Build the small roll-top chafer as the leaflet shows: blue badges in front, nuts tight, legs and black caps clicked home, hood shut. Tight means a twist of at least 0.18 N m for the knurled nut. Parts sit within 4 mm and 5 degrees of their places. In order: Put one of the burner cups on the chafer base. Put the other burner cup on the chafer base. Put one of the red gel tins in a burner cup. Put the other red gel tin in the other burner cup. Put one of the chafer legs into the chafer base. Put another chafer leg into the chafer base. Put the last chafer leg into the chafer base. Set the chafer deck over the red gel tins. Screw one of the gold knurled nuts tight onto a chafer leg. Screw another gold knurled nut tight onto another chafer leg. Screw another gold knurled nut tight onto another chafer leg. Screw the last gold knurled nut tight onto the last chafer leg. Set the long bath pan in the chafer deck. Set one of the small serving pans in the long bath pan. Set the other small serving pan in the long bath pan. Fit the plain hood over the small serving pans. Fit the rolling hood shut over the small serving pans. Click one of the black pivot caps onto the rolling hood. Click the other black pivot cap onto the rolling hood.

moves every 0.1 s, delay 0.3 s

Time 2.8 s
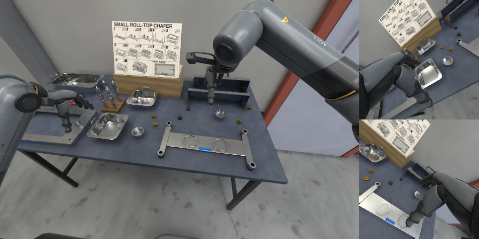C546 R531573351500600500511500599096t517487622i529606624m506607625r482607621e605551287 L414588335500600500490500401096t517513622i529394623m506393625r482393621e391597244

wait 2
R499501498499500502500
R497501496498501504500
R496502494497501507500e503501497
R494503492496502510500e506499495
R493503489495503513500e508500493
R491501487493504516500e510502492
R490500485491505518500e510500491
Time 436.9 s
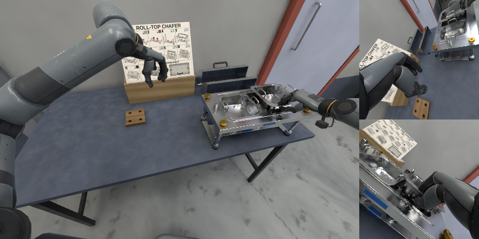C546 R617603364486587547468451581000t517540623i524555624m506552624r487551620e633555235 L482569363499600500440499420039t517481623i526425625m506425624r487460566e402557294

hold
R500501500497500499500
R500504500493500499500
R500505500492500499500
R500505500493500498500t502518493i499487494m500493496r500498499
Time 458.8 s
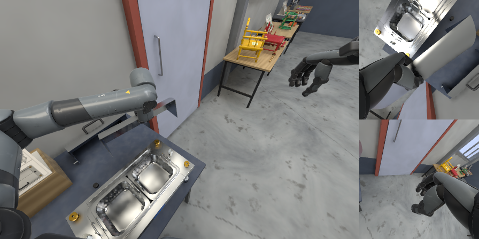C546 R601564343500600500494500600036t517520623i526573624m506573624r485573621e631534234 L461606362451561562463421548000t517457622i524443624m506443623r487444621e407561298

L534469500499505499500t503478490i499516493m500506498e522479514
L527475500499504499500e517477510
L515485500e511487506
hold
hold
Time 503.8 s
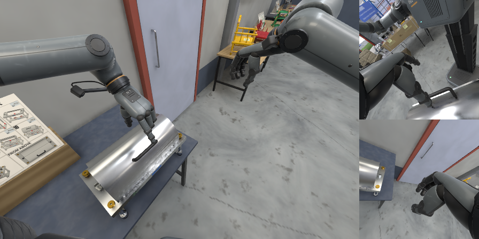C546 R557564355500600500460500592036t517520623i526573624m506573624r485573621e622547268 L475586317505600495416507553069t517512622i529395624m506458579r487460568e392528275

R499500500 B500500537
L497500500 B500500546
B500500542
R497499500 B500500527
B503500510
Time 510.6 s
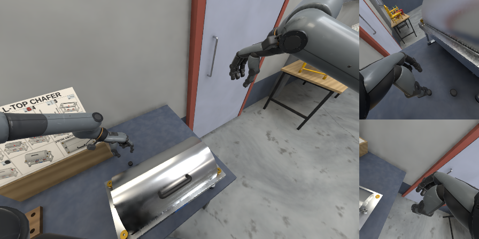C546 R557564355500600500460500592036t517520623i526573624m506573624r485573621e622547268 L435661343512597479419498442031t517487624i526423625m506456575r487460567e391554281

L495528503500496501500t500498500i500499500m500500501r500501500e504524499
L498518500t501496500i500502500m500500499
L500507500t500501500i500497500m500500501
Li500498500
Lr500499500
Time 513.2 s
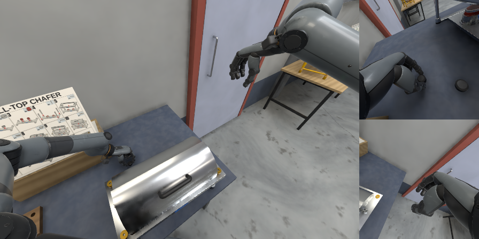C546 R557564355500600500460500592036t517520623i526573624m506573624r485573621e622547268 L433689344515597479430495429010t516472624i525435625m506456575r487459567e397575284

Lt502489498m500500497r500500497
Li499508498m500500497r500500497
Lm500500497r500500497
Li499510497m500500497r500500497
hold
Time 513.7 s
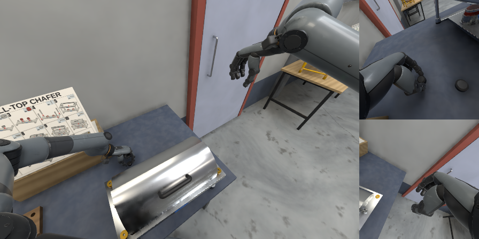C546 R557564355500600500460500592036t517520623i526573624m506573624r485573621e622547268 L433689344515597479430495429010t516474623i525439624m506456570r487459562e397575284

Lm500500497r500499498
hold
hold
Lm500499498r500499499
hold
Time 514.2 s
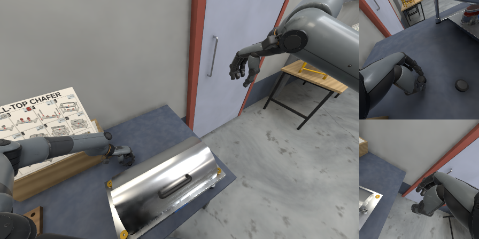C546 R557564355500600500460500592036t517520623i526573624m506573624r485573621e622547268 L433689344515597479430495429010t516473623i525438625m506456566r487459558e397575284

hold
Rt500499500i500501501
Rt500492501i501509502m500492497r500495498
Rt500481502i502520502m500476478r501481487
Rt500474500i502524500m500474463r502470468 L501500500
Rt501477497i502521497m500484462r501474455
Rt500485497i501512497m500495477r500489463
Rt500492498m500498490r500498483
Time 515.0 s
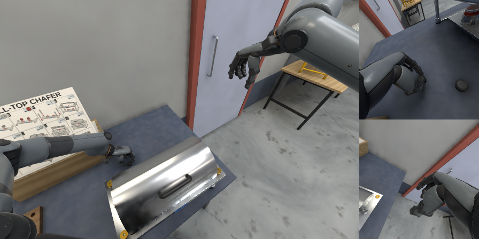C546 R557564355500600500460500592048t516507625i527589627m506554610r486558612e622547268 L433689344515597479430495429010t516473623i525438625m506455563r486458557e397575284

Rm500499494r500499494
Rr500500496
L500491500
Rm500500499 L500477500
L500464501e489468498
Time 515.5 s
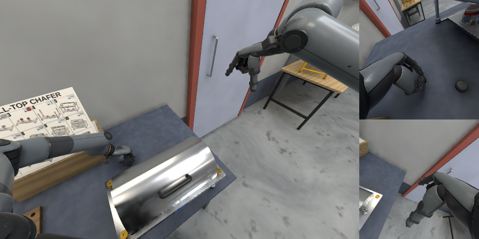C546 R557564355500600500460500592070t517487622i529603624m506544577r487539569e622547268 L433689344515597479430495429010t516473623i525438625m506455563r486458557e397575284

L500454500e488461496
L500449500499499500500e487459490
L500448500e489462489
L500448500e491465486
L501448500500500499500e491468482
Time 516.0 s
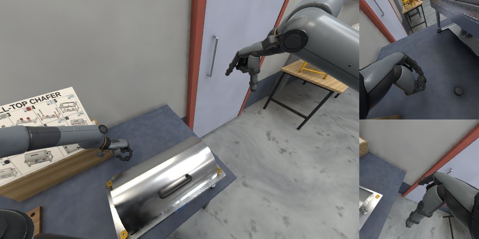C546 R557564355500600500460500592070t517487622i529603624m506544575r487540567e622547268 L433669345514597479430495429010t516473623i525438625m506455563r486458557e391557281

L501448500e492473481
L500448501e494475481
L500453500
L501460500
L501473500
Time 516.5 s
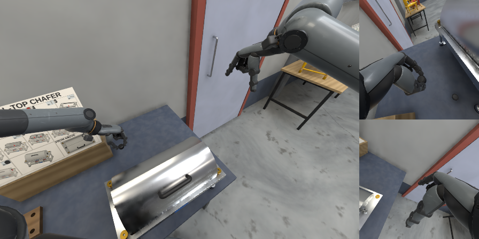C546 R557564355500600500460500592070t517487622i529603624m506544575r487540567e622547268 L433640345514597479430495429010t516473623i525438625m506455563r486458557e386540271

L500488501
hold
Lt503490498
hold
hold
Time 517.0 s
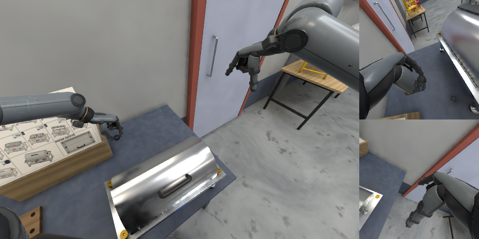C546 R557564355500600500460500592070t517487622i529603624m506544575r487540567e622547268 L433627345514597479430495429010t516473623i525438625m506455563r486458557e385536266

L500500499
B500500504
B500500513
B500500524
R498500500 B500500533
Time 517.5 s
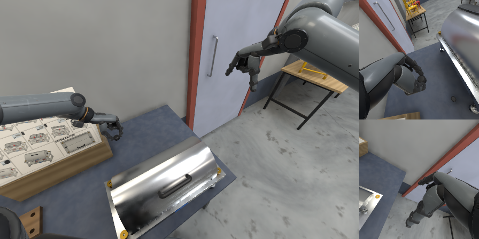C546 R557564355500600500460500592070t517487622i529603624m506544575r487540567e621547268 L433627345514597479430495429010t517473623i525438625m506455563r486458557e385536266

L498500499 B499500541
L498500499 B499500548
R499499499 B500500556
R499499500 L499500499 B500500562
R499500501 B499500567
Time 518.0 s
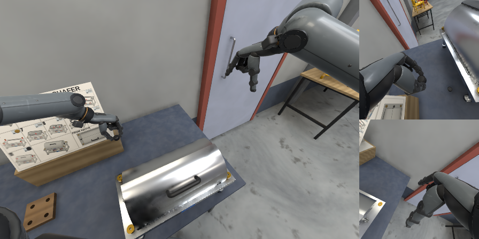C546 R557564355500600500460500592070t517487622i529603624m506544575r487540567e622547268 L433627344514597479430495429010t517473623i525438625m506455563r486458557e385536266

B499500571
B499500576
B499500579
R499500499 B499500581
B499500580
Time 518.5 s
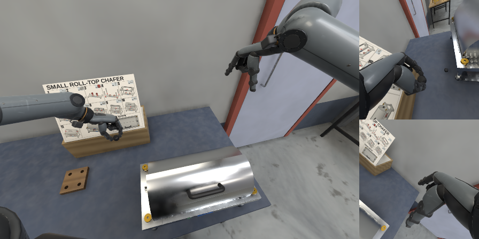C546 R557564355500600500460500592070t517487622i529603624m506544575r487540567e621547268 L433627344514597479430495429010t517473623i525438625m506455563r486458557e385536265

B499500580
B499501578
B499501575
B499501570
B498501566
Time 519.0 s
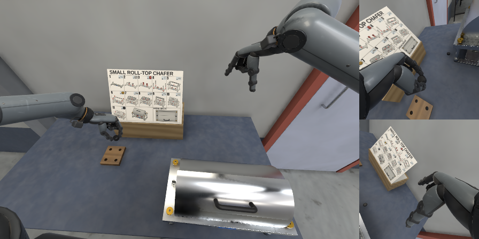C546 R556564355500600500460500592070t517487622i529603624m506544575r487540567e621547268 L433627344514597479430495429010t517473623i525438625m506455563r486458557e385536266

B498501560
B499501554
R501499499 B500501546
R502500500 B499501537
L502500501 B499501528
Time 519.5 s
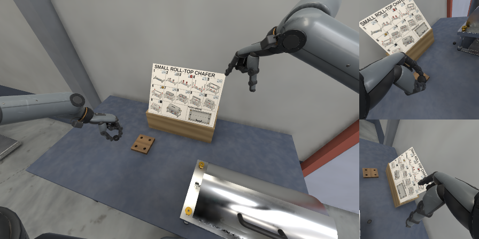C546 R556564355500600500460500592070t517487622i529603624m506544575r487540567e621547268 L433627344514597479430495429010t517473623i525438625m506455563r486458557e385536266

R502500499 B499501520
B499501511
R502500499 L501499500
hold
hold
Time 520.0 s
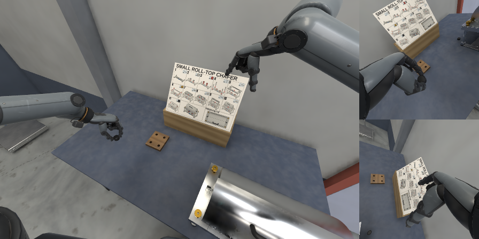C546 R557564355500600500460500592070t517487622i529603624m506544575r487540567e622547268 L433627344514597479430495429010t517473623i525438625m506455563r486458557e385536266

hold
L500500500
hold
hold
hold
R501514497499496500500t500502501i500501500 B500500500
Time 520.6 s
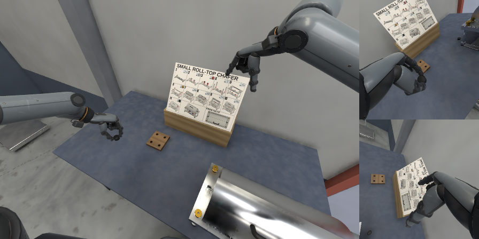C546 R557564355500600500460500592070t517487622i529603624m506544575r487540567e622547268 L433627345514597479430495429010t517473623i525438625m506455563r486458557e385536266

R501529494498492501500t500505501i499495501m500500499
R501537492498491502500t500502501i500498501m500500499
R501540490498490501500t500505502i499495502
R501541490497489501500t500513503i499488502m500500498r500500498
R501542491497489501500t500504501i500496500m500500501r500500501
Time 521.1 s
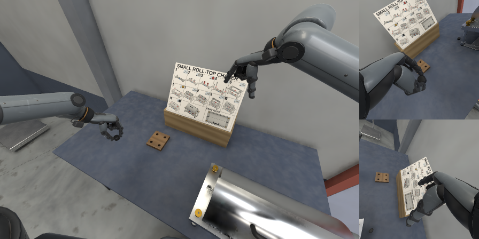C546 R557574353499600498452501588065t517490623i528600625m506544574r487540567e624551265 L433627345514597479430495429010t517473623i525438625m506455563r486458557e385536266

R501542491497489502500t500501499i500502498r500500501
R501542490497489502500t500500499i501507498
R501541490498489501500t500502499i501506497e501512495
R501541491498489501500t500504500i500502498e500511497
R501542491497489501500t500502500i500498499
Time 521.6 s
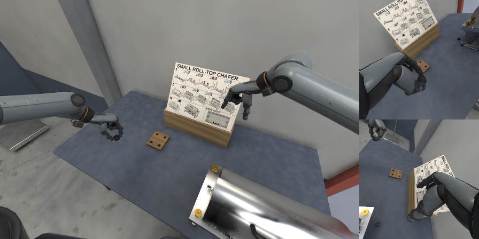C546 R558595348498600492436504577054t517497624i528592627m506544575r487540567e625558261 L433627345514597479430495429010t517473623i525438625m506455563r486458557e385536266

R501542491497489501500t500511501i500494501m500500498r500500498
R501541491497489502500t500501500i500500499m500500499r500500499
R501541491497489501500t500503500i500497499m500500501r500500501
R502541491498489501500t500501499i500495499m500500501r500500501
R501542490498489501500i500496500
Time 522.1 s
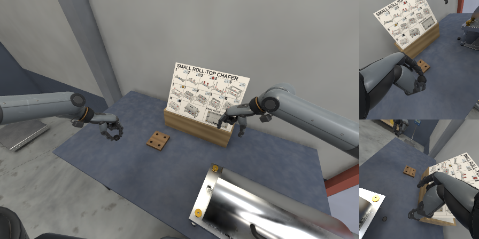C546 R558621342497599486419506559045t517505624i528591626m506544574r487540566e625567259 L433627345514597479430495429010t517473623i525438625m506455563r486458557e385536266

R500542490497489501500t500503500i500495500
R501541491497489501500t500504500i500495500
R501541491498490501500e491515505
R501541491498490501500i500495500
R501541491497489501500t500502500i500495500
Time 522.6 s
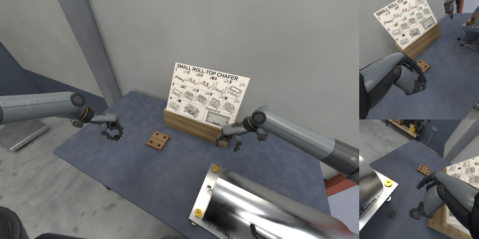C546 R559644336499598480408507540040t517508624i527584625m506544575r487540567e621578261 L433627345514597479430495429010t517473623i525438625m506455563r486458557e385536266

R501541490497489501500t500505500i500495500
R501542491498490501500t500503500i500495500
R500542492498490501500t500503500
R500537494499493501500t500503500
R500530497t500504500
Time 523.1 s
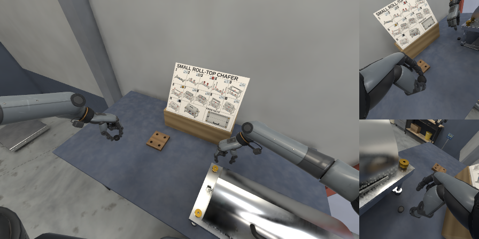C546 R559667331501597475402506520031t517513624i526577625m506544575r487540567e613588264 L433627345514597479430495429010t517473623i525438625m506455563r486458557e385536266

R501518499t500502500i500497500
R501507500500500499500t500507499i499491498m500500498r500500498
Rt500501500i500499500m500500499r500500499
Ri500504500m500500501r500500501
Rm500500501r500500501
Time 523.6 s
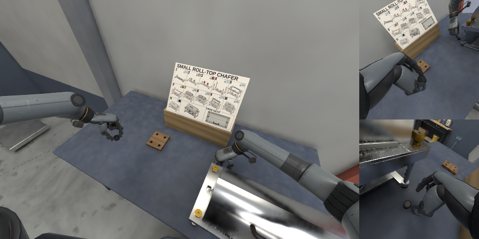C546 R559681329502597474401505513024t517517623i526571625m506544574r487540566e606594266 L433627345514597479430495429010t517473623i525438625m506455563r486458557e385536266

hold
R501501500t499500500i500500501
R506504497i500499500
R510509493t500501500
R508514493e500502499
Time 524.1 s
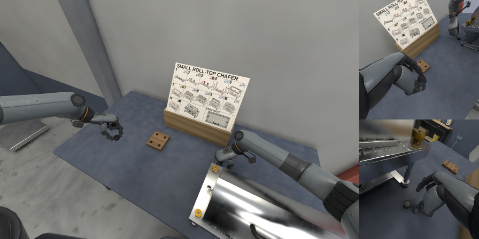C546 R560681329502597474401506513025t517517624i526575625m506544575r487540567e606594267 L433627345514597479430495429010t517473623i525438625m506455563r486458557e385536266

R503517494
R501518495t500505500i499496500m500500499r500500499
R500517495t500501500i500499500m500500501r500500501
R499510497m500500501r500500501
hold
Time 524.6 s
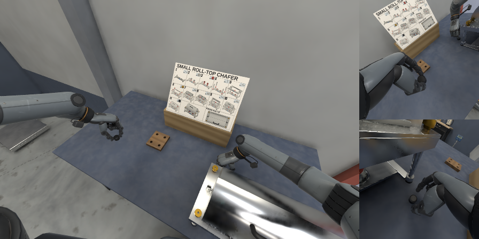C546 R563689326502597474401505513023t517519624i526573625m506544575r487540566e605596266 L433627345514597479430495429010t517473623i525438625m506455563r486458557e385536266

R500500500
Rt500503500i500498500r500500499
R500500500t500508500i499492500
Rt500512500i499489500
Rt500511500i499489500
Rt501503499i500497499m500500499
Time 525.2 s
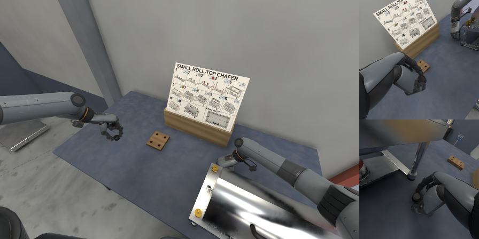C546 R563691325502597474401506513018t517523624i526570625m506544575r487540567e604597265 L433627345514597479430495429010t517473623i525438625m506455563r486458557e385536266

Rt501506498i500495498m500500497r500500498
Rt501509497i499492497r500500497
Rm500500497r500500497
Rt501509498i499490497m500500497r500500497
Rt502509498m500500497r500500497
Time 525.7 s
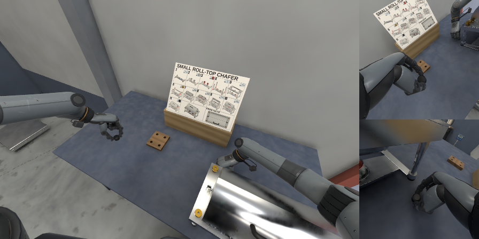C546 R563691325502597474401506513009t516529623i525565625m506544573r487540565e604597265 L433627345514597479430495429010t517473623i525438625m506455563r486458557e385536266

Rm500500497r500500497
R500498500t503509498i499490497m500500497r500500497
R503486501500502500500
R506472502500506500500m500500497r500501498
R512462504500511500500
